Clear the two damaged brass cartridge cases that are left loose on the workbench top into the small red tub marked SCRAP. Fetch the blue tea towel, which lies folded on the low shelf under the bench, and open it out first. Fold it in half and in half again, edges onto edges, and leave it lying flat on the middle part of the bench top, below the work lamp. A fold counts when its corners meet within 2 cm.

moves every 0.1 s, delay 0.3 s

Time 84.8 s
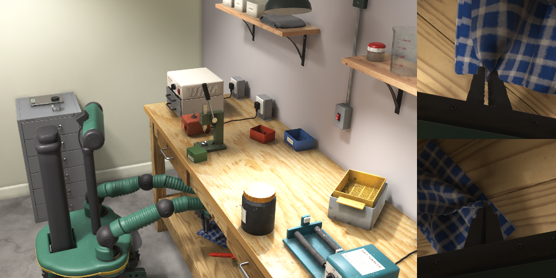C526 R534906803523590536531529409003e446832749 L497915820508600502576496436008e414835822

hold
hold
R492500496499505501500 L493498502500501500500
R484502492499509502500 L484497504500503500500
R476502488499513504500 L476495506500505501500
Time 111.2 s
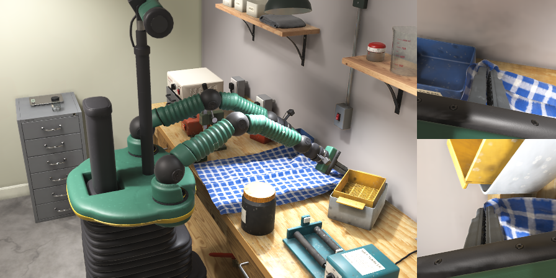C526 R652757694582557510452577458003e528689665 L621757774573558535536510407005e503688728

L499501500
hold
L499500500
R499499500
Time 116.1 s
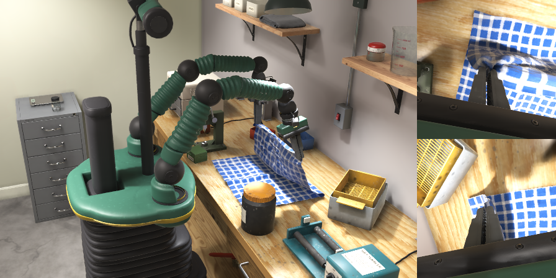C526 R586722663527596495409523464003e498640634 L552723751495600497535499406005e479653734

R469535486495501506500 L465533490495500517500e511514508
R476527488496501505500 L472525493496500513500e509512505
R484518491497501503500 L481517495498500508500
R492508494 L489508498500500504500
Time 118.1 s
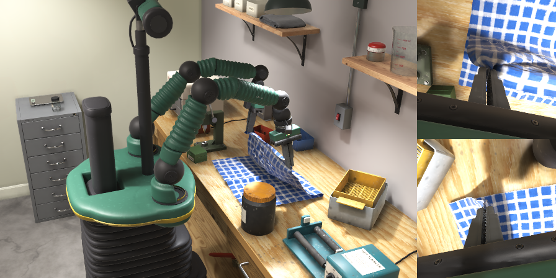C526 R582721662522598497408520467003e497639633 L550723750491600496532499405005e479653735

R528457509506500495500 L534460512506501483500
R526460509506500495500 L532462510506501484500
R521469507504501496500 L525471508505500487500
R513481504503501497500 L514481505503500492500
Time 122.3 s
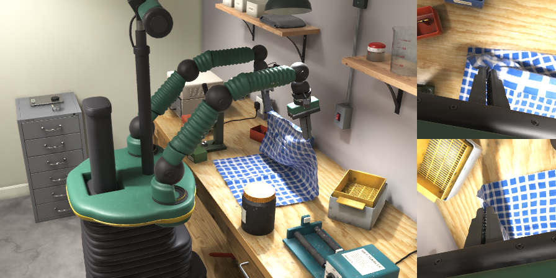C526 R596696665522597507407523473003e509646634 L568703754521597506528500404005e478652733

R461524489499500505500 L477519494497500513500
R459532488498500506500 L472527492496500516500
R463538489497501507500 L469532491495500516500
R467543490497501507500 L467537491495500515500
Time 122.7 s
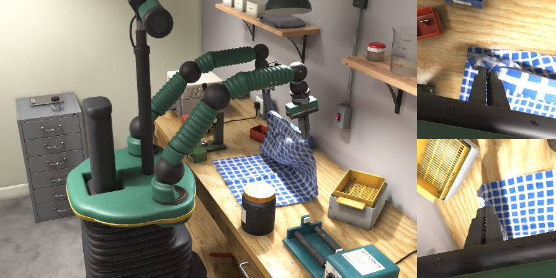C526 R591699664520598506406521472003e504643632 L566705754516599505528500404005e480653733

R469544491497500506500 L466539491496500514500
R470544491496500505500 L464539490497500513500
R470544491495500504500 L463539490497500512500
R471544492495500504500 L464538491496500512500e499502507
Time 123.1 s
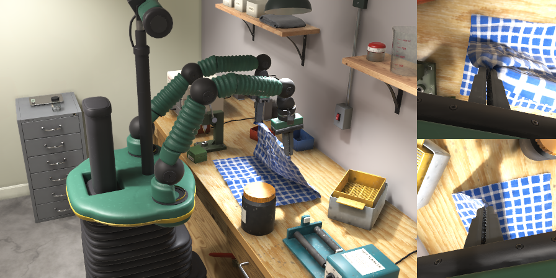C526 R574718659510599502404510473003e494637630 L552721750491600497528500404005e481655734

R473541492496500504500 L467536492496500511500
R479531494497500503500 L475527494498500508500
R486519496 L483517495499500505500
R492508498499500501500 L491507497499500503500
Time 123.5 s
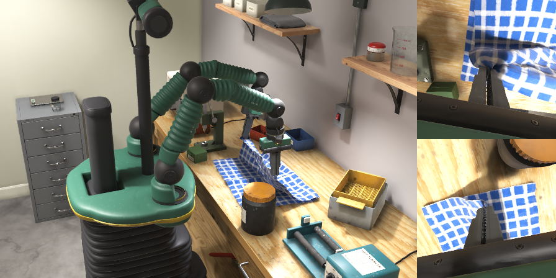C526 R562737656504600496404503472003e493637631 L537738746474596492528500404005e480654736

hold
hold
hold
R499498499
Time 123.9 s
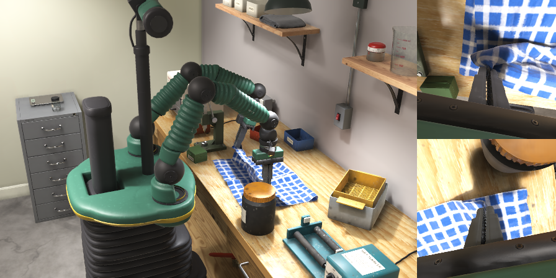C526 R557745654502600493404500472003e494637631 L531745744467594490528500404005e481655736

hold
R502496500500500499500 L501496501501500498500
R508492503501500498500 L508493503502500496500
R517485505501500496500 L518487506503500492500
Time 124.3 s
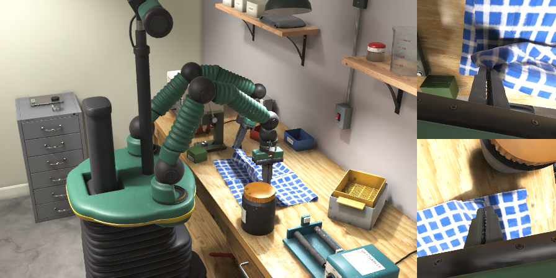C526 R557745654501600493404500472003e493637631 L532745744467594490528500404005e481655737

R528478508502500494500 L530480508504500487500
R535473510503500492500 L538474511505500484500
R537470511504500491500 L541472512505500482500
R538470511504500491500 L542472512505500482500
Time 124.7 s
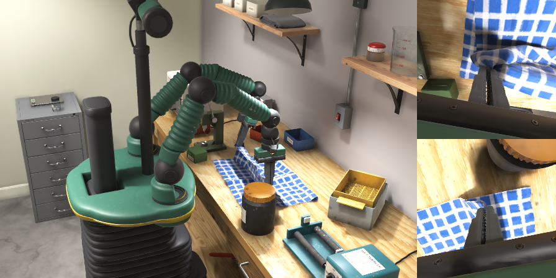C526 R562741656506600495404504472003e494638631 L537741746475597493528500404005e480654736

R538470511504500491500 L541471512505500482500
R538470511504499491500 L541471512506500482500
R539469512504499491500e515508499 L542471512506500481500
R539469511504500491500 L542470512505500481500
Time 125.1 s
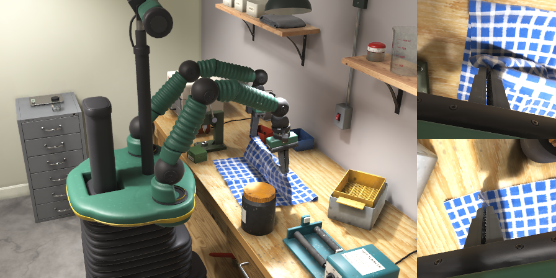C526 R577730660516599500405515472003e497639632 L553731750496600499528500404005e479653735

R538469511504500491500 L542470512505500481500
R538469512504500490500 L541470512506500482500
R538469512503500490500 L541470512506500482500
R538469511503499491500 L541469511505500481500
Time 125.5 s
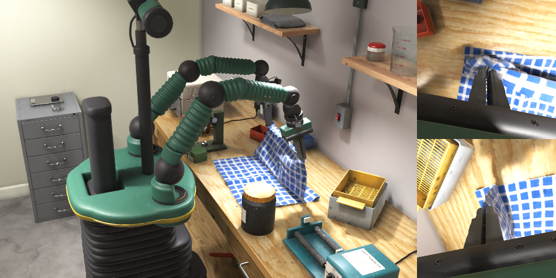C526 R596716665529596506408530473003e504643632 L573718756526596507528500404005e479653734

R537470511504499491500 L541469511505500481500
R532474510504500492500 L535472510505500484500
R524480507503500493500 L525479507504500488500
R511486503501500496500 L511487503
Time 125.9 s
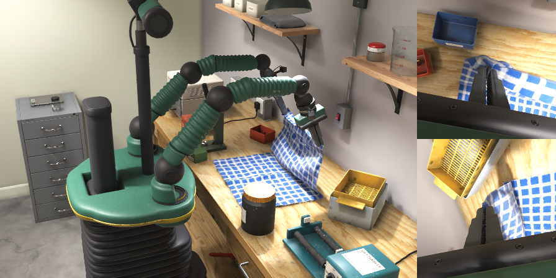C526 R612703670541591511413542474003e513649635 L591705761549586514528500404005e482655734

R494491499500500501500 L495494499499500500500
R478495494498500506500 L480499495498500507500
R466495490497500509500 L466501491496500513500
R459495488496500512500 L459502488495499516500
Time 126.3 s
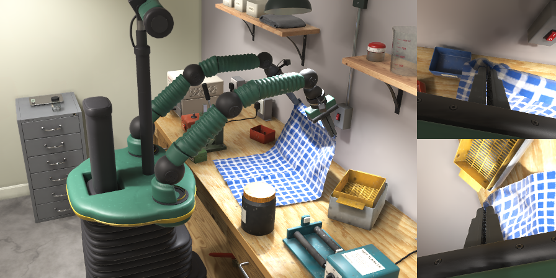C526 R621697673547587514416549476003e517653637 L601699763560578518528500404005e483657734

R455497487496500513500 L457504488495500518500
R455501487496500513500 L459509489495500519500
R455508487497500511500 L462514489495500518500
R456516488497500509500 L464520490495500518500
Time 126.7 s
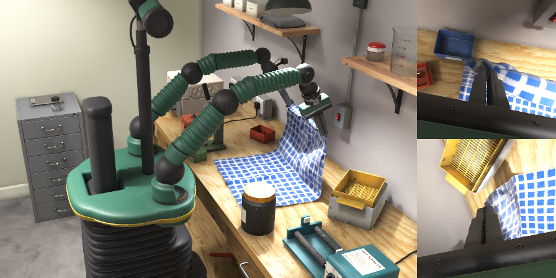C526 R607695669534594510410535474003e511648635 L587699759545588513528500404005e481654733

R457523488497500508500 L464526490495500518500
R460529488498500507500 L464531490495500518500
R464535489498500507500 L464534490495500518500
R468539491497500507500 L464535490495500518500
